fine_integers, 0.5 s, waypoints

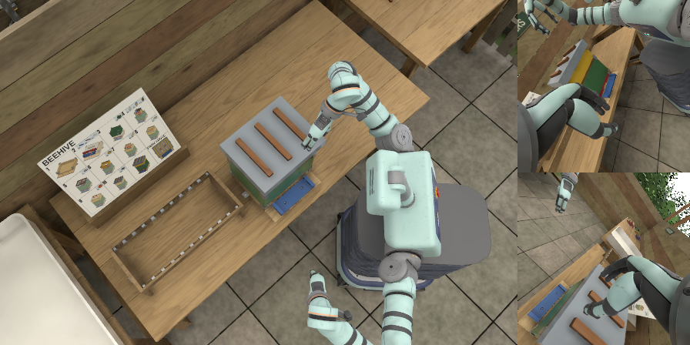R 451 -119 447, 2 0 -100, 69 73 2, 56, tips 13 5 104, 18 74 105, 4 73 106. L 427 298 288, 0 0 -100, -12 99 0, 26, tips 12 -20 104, 17 -58 106, 3 -59 106. Base. Camera 582 452 1740, 3 -33 -94, -100 -6 -1
45130,-11892,44738,11553,28973,133,5568,1299,513,10447,1803,7357,10530,365,7326,10575,42691,29781,28757,1958,-31354,-7,2592,1236,-1987,10441,1744,-5818,10561,299,-5859,10551,0,0,0

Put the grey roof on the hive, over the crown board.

44926,-11916,44764,11553,29016,128,5580,1301,489,10444,1799,7377,10529,371,7283,10576,42700,29761,28776,1938,-31367,40,2595,1236,-1974,10441,1741,-5792,10562,302,-5865,10548,-11,51,-1
